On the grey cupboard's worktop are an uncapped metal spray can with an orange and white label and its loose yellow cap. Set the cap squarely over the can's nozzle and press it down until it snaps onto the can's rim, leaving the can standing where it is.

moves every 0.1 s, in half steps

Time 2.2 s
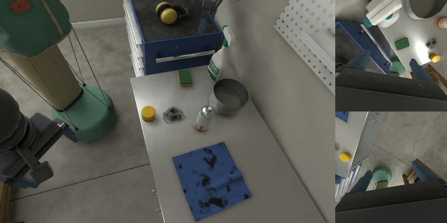C559 R442612279500600500452500412110e317576267 L549618426500600500452500412110e504581544

R499496504500500500486 L498498502
R506504517499498496500
R518516535496498491500
R530528557493496487500
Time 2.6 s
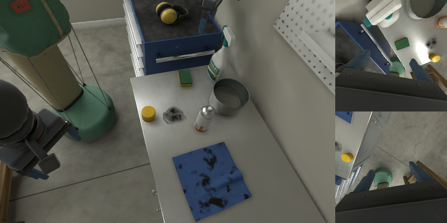C559 R445614284504600498453500412096e317576267 L549618426500600500452500412110e504581544

R540536573493496485500
R546542582492494483500e545508501
R546542580492494481500e547506502
R546542580492494481500e549510502
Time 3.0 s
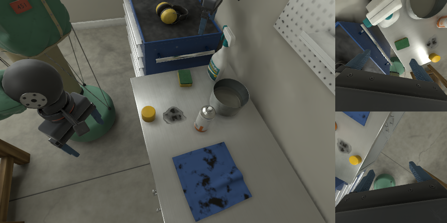C559 R454623298515599493456500410096e324578267 L549618426500600500452500412110e504581544

R544542583494494481500e554510503
R544542581494496481500
R546542582492496481500
R544544585492494481500
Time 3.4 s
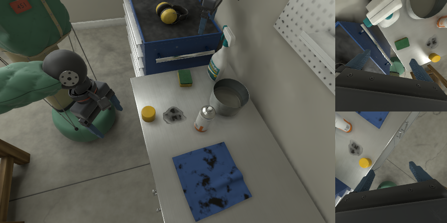C559 R465634318530595488460501408096e334580267 L549618426500600500452500412110e504581544

R544540583494494481500
R544542581494494481500e572516513
R544544581492494481500
R543548577492494483500
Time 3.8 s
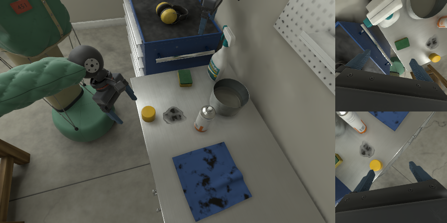C559 R476644335543589484464500407096e348583269 L549618426500600500452500412110e504581544

R540556575492494483500
R536562566494494483500
R531568561495496485500
R525568552496498489500
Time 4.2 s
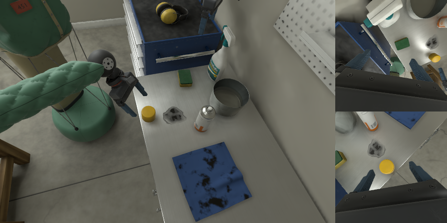C559 R484659350553583482467500405096e363591273 L549619427500600500452500412110e504581544

R518558539
R512542526e538528515
R506528519e532516514
R502516510
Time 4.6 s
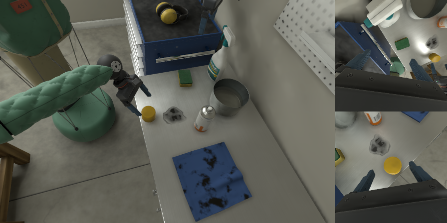C559 R487668355554582481468500405096e371597276 L549618427500600500452500412110e504581544

R499506504
hold
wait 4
R496496499
R493494497
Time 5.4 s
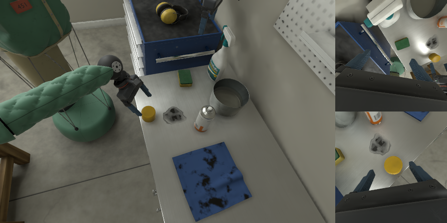C559 R487668355554582481468500405096e371597277 L549619427500600500452500412110e504581544

hold
hold
R498498500
R500502500
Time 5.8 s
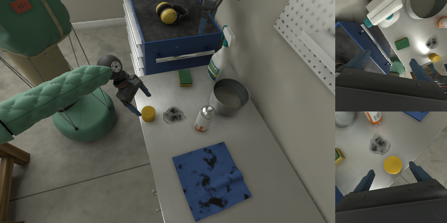C559 R487668355554582481468500405096e371597276 L549618427500600500452500412110e504581544

R507524496
R514548491
R518558490500498500500
R518556490
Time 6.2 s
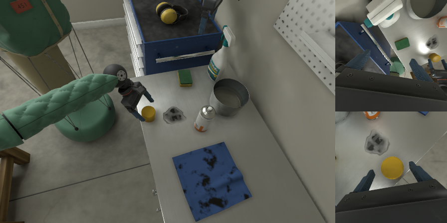C559 R490679354554582482468500405096e373602277 L549619427500600500452500412110e504581544

R511538492
R503522495
R500508498
hold
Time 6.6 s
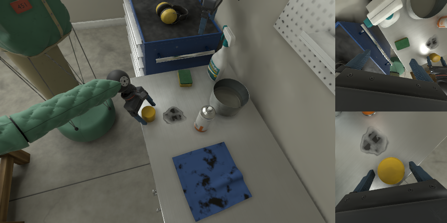C559 R492684353554582482468500405096e374605278 L549618427500600500452500412110e504581544

hold
R498498498502500500460
R498498498502500500460
R498498498500500498460
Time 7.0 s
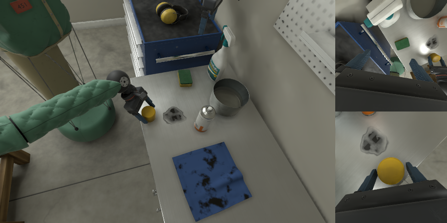C559 R492684352554582482468500405069e373606278 L549619427500600500452500412110e504581544

R498496500500500498474
R498496500500500500500
hold
hold
hold
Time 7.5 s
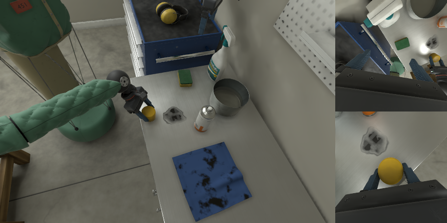C559 R492684353554582482468500405060e374606278 L549619427500600500452500412110e504581544

R498470500
R500442500
R512418498e511456504
R527406494
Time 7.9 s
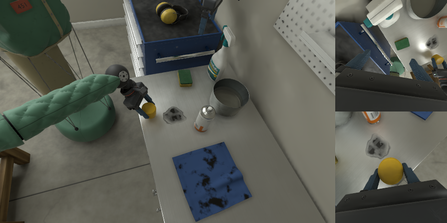C559 R493673352555582482468500405060e373600278 L549618427500600500452500412110e504581544

R547406492
R561416489
R573426489
R579434485
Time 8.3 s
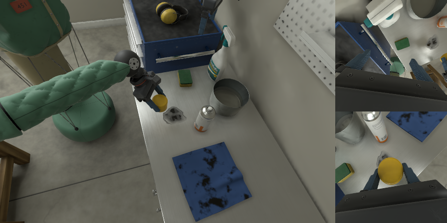C559 R506656350554582482468500405060e379590281 L549619427500600500452500412110e504581544

R583436487
R583436487
R585444486
R589454485
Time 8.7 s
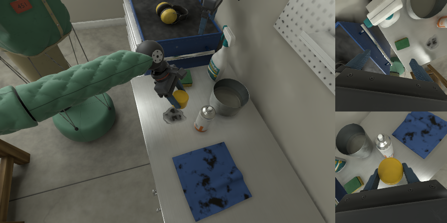C559 R523644347554582482468500405060e390585287 L549619427500600500452500412110e504581544

R593466485e568496549
R594476482e571498555
R583486485e564512550
R565494488e557516545
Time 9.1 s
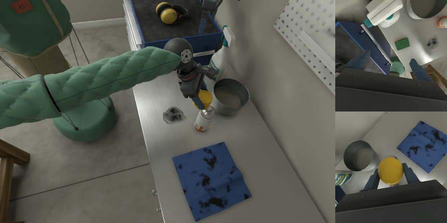C559 R546638344554582482468500405060e402583297 L549619427500600500452500412110e504581544

R545498491e544520536
R529498494e535518529
R511498496
hold
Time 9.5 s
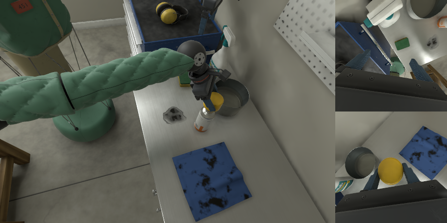C559 R553638342554582482468500405060e407584301 L549619427500600500452500412110e503581544

hold
hold
R496514499
R495532497498502500500
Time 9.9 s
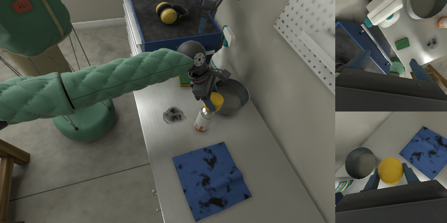C559 R553640342554582482468500405060e407585301 L549618427500600500452500412110e503581544

R495540497
R496540499
R496534499
R496524499
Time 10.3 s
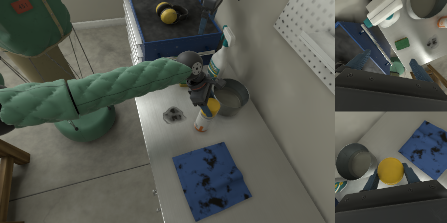C559 R553649342554582481468499405062e407589301 L549619427500600500452500412110e504581544

R496516501
R496514501
R496512499
R496518499
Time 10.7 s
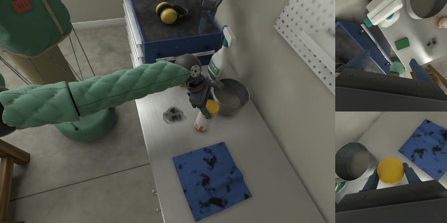C559 R553651342555581481468499405064e407590300 L549618427500600500452500412110e504581544

R498524498
R498526498
R498528498
hold
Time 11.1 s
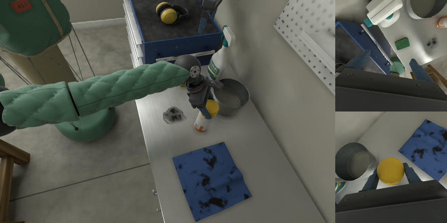C559 R553651342556581481468500405065e408591301 L549618427500600500452500412110e504581544

hold
hold
R496512499
R496502499
R496496501
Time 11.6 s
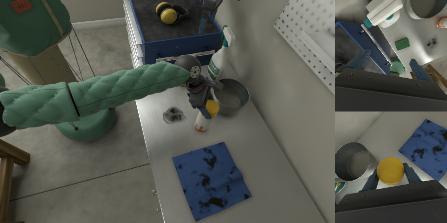C559 R553651342555581481468500405064e408591301 L549619427500600500452500412110e504581544

R496490501
hold
R494490499
R494490499
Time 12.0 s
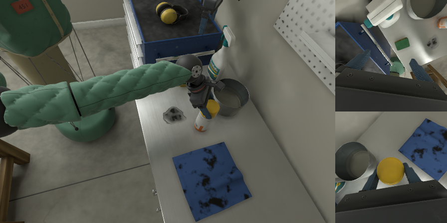C559 R553651342554582481468499405064e408590301 L549619427500600500452500412110e503581544

hold
hold
hold
R498500500
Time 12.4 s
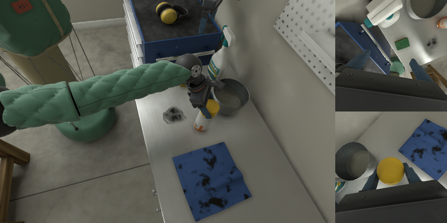C559 R553651342554582481468499405064e408590301 L549618427500600500452500412110e503581544

R496504501500500500526
R496504501
hold
hold
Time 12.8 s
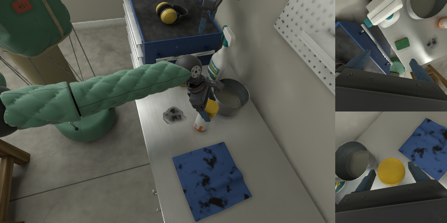C559 R553652342554582481468499405090e408590301 L549618427500600500452500412110e503581544

R494496499
R484480503
R473460508
R454440514
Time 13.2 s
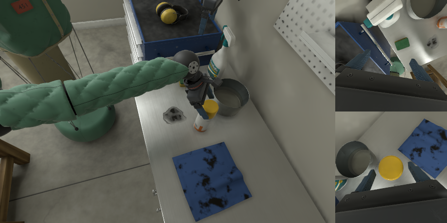C559 R550647343554582481468499405090e406588299 L549619427500600500452500412110e504581544

R437426519
R423422522
R419426525
R429440523
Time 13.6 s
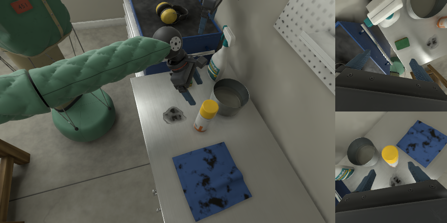C559 R534631349555582481468499405090e397580293 L549618427500600500452500412110e503581544

R444454518
R470478511
R488490502
R496498499
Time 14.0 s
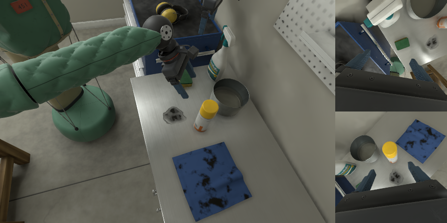C559 R529627351554582481468499405090e393576291 L549619427500600500452500412110e504581544

L496496501
hold
hold
L496496499
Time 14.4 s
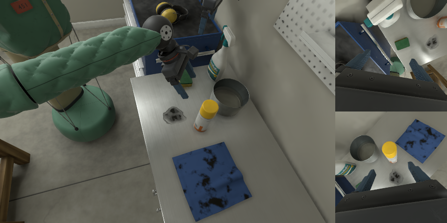C559 R528627351554582481468499405090e393576291 L549618427500600500452500412110e504581544

R496496501
hold
hold
hold
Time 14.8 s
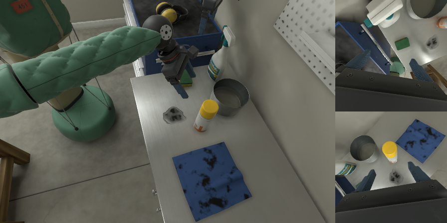C559 R528627351554582481468499405090e393576291 L549619427500600500452500412110e504581544

hold
hold
hold
hold
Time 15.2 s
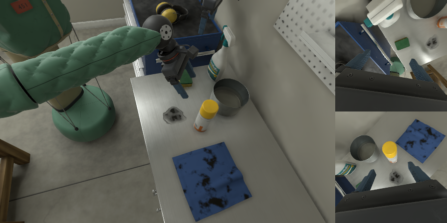C559 R528627351554582481468499405090e393576291 L549618427500600500452500412110e504581544

done
